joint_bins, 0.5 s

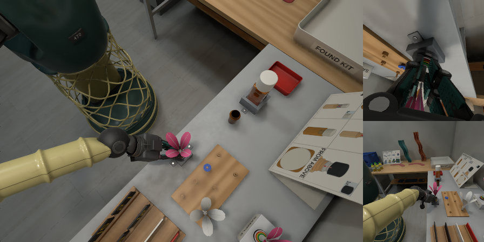R joints 112 44 51 122 49 29 -119, 720 -59 63, 50 47 -73, -69 73 1, 13. Torso joints 583. Camera 860 -122 784, -26 22 -94, 74 67 -5

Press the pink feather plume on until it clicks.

130 130 128 130 126 127 129 0 128
